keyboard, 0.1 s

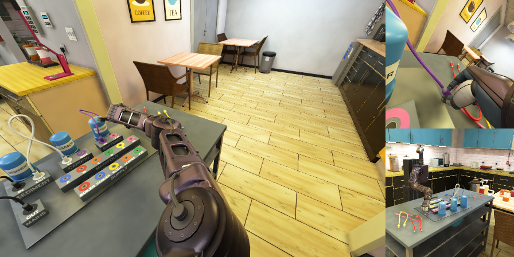R -328 469 640, -11 98 19, 0 -19 98, 1, tips 13 30 104, 13 50 105, 5 37 56, -8 33 51, -18 33 45. Base. Head -78 37. Camera 506, 0 60 80, 100 0 0

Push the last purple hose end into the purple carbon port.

> r1 x1
